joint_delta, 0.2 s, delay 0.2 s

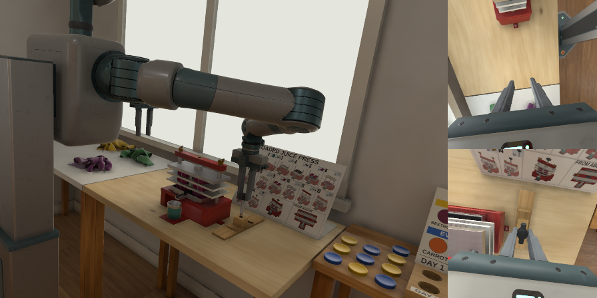R joints 87 62 -106 118 -101 74 59, 500 -348 127, 0 0 -100, -3 -100 0, 27. L joints 94 50 -94 130 91 -87 -10, 465 219 252, 0 0 -100, -100 1 0, 44. Torso joints 856. Base. Camera -417 -927 542, 78 59 -22, 62 -77 11

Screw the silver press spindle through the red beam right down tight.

R600472545515607591383473 L501500501500501499499500 T499 B500500500
